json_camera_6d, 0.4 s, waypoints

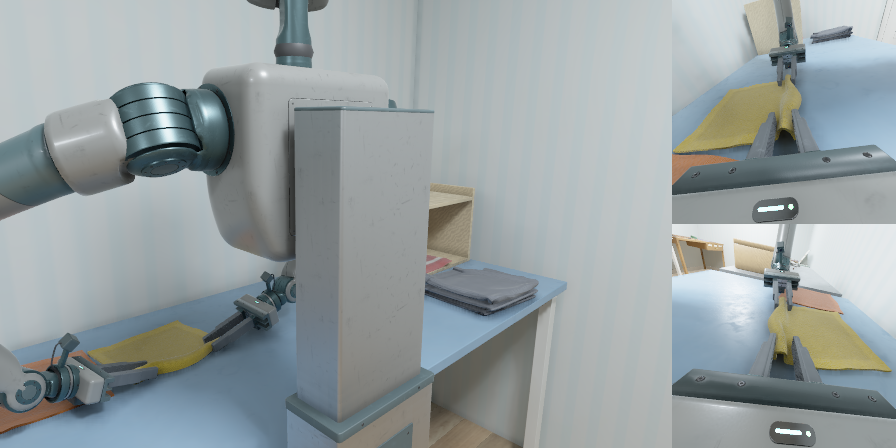R -308 296 1173, -67 43 -61, -73 -20 66, 30. L -421 324 1041, 53 13 84, 82 18 -55, 29. Base. Camera 563, 1 -98 -22
{"right": {"position": [-0.308, 0.296, 1.173], "rotation": [-0.164, -0.881, -0.444, -0.728, -0.196, 0.658], "gripper": 0.030}, "left": {"position": [-0.421, 0.324, 1.041], "rotation": [0.219, -0.976, 0.013, 0.818, 0.176, -0.548], "gripper": 0.029}, "base": [0.000, 0.000, 0.000]}

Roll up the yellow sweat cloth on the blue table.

{"right": {"position": [-0.308, 0.298, 1.176], "rotation": [-0.177, -0.879, -0.443, -0.722, -0.190, 0.665], "gripper": 0.023}, "left": {"position": [-0.424, 0.325, 1.043], "rotation": [0.220, -0.975, 0.025, 0.815, 0.170, -0.554], "gripper": 0.026}, "base": [0.000, 0.000, 0.000]}
